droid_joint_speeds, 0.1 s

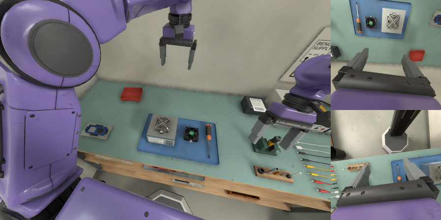R joints 168 2 -2 109 34 -102 20, 375 -250 295, -42 7 -90, -13 98 14, 94. L joints 150 -6 18 59 32 -111 54, 554 101 412, 0 0 -100, 0 100 0, 94. Torso joints 736. Base. Head 16 50. Camera 125 21 647, 62 18 -77, 28 -96 0

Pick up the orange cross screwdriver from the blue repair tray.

[-0.01, 0.89, 0.88, 0.13, -0.77, -0.29, 1.00, 0.00, -0.01, 0.00, 0.00, -0.01, 0.00, -0.01, 0.00, 0.00, -0.001, 0.000, 0.000, 0.00, 0.00, 0.00]
